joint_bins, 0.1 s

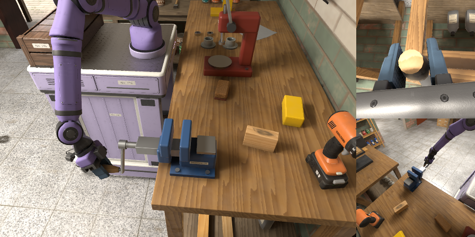R joints 104 59 7 88 44 36 -140, 207 -778 869, 48 -17 -86, 0 98 -19, 30. Camera 526 -1231 1584, -9 71 -69, 99 10 -2

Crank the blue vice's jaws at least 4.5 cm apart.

126 121 125 124 124 137 137 68
